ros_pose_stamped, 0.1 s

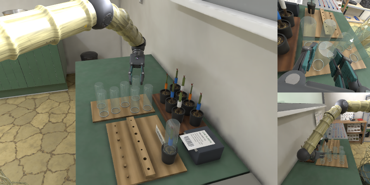R 838 -198 127, -64 -44 -63, -56 83 0, 45. Base. Camera 133 -760 644, 66 51 -55, 62 -79 1
pose: {position: {x: 0.8379, y: -0.1981, z: 0.1267}, orientation: {x: 0.265, y: -0.862, z: 0.129, w: 0.413}}
gripper: {position: 0.0448}
base: {forward: 0.0000, left: 0.0000, turn_left: 0.000}

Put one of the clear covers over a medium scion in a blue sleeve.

pose: {position: {x: 0.8381, y: -0.1983, z: 0.1584}, orientation: {x: 0.265, y: -0.862, z: 0.129, w: 0.412}}
gripper: {position: 0.0438}
base: {forward: -0.0001, left: 0.0000, turn_left: 0.000}
